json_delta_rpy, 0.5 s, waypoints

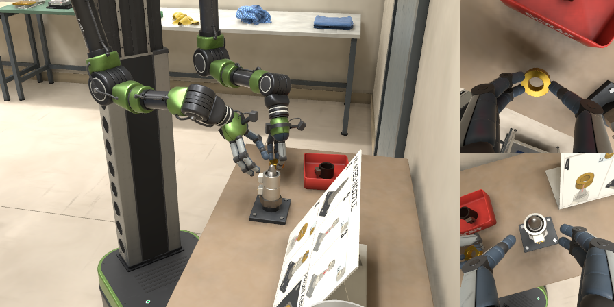R 590 65 151, 51 34 -79, 55 -84 -1, 70, tips 0 -44 145, 12 44 146, -12 42 147. L 475 219 59, -7 2 -100, 93 -37 -7, 36, tips 0 26 144, 12 -28 147, -12 -27 146. Base. Camera 1539 -621 765, -76 47 -45, 54 84 -1

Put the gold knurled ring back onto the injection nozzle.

{"right": {"position": {"x": -35.7, "y": -134.2, "z": 24.5}, "rotation": {"roll": 0.0, "pitch": 0.1, "yaw": 0.0}, "grip": 0.59, "thumb": {"thumb_x": 0.0, "thumb_y": -2.1, "thumb_z": -0.1}, "index": {"index_x": 0.0, "index_y": 1.6, "index_z": -0.1}, "middle": {"middle_x": 0.0, "middle_y": 2.3, "middle_z": 0.0}}, "left": {"position": {"x": 0.0, "y": -0.4, "z": 0.5}, "grip": 0.17, "thumb": {"thumb_x": 0.0, "thumb_y": -30.2, "thumb_z": -13.7}, "index": {"index_x": 0.0, "index_y": 27.0, "index_z": -10.0}, "middle": {"middle_x": 0.0, "middle_y": 24.5, "middle_z": -8.6}}, "base": {"forward": 0.0, "left": 0.1, "turn_left": 0.0}}
